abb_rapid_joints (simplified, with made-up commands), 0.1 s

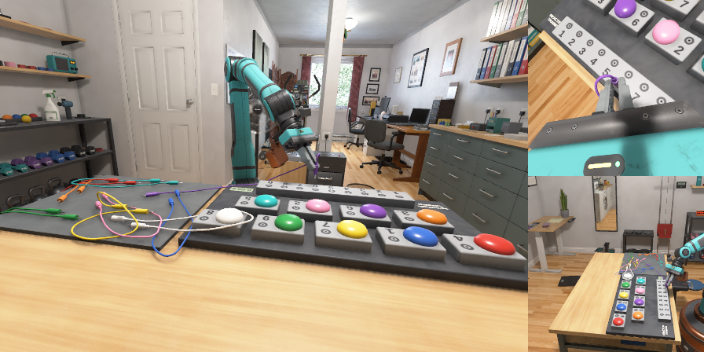R joints -42 -22 132 29 33 138, 383 375 104, 28 61 -74, 91 -41 0, 10. Base. Camera 1115 511 289, -89 -35 -29, -38 92 3
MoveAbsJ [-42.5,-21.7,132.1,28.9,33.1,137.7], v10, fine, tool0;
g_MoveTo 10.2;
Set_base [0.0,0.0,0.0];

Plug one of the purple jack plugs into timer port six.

MoveAbsJ [-42.0,-20.9,131.8,29.7,32.9,136.6], v40, fine, tool0;
g_MoveTo 0.3;
Set_base [0.0,-0.1,0.0];
